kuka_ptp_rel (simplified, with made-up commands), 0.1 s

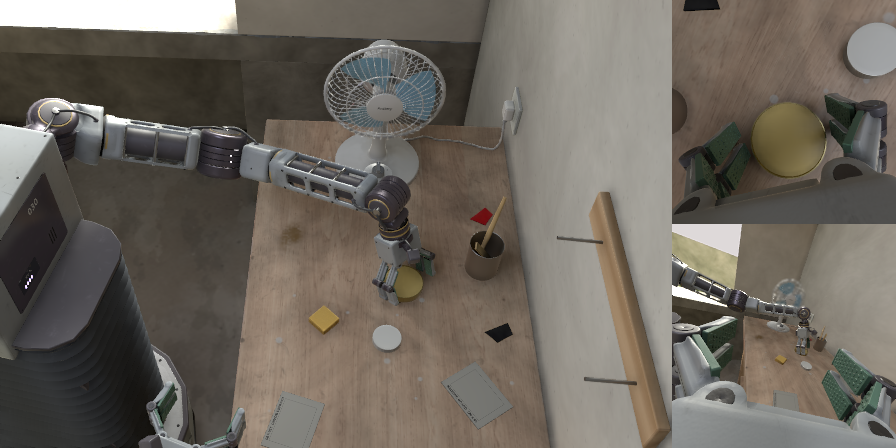R joints 28 43 4 102 -56 81 -50, 554 -258 272, 15 99 -7, 99 -15 1, 112. L joints 71 21 -49 49 -120 81 -17, 825 218 21, 30 -20 -93, -57 -82 -1, 103. Torso joints 274. Camera 849 -758 1424, -12 61 -78, 98 22 2

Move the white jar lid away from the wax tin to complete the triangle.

L: PTP_REL {A1 0.27, A2 0.29, A3 0.05, A4 0.62, A5 0.14, A6 0.59, A7 0.31}
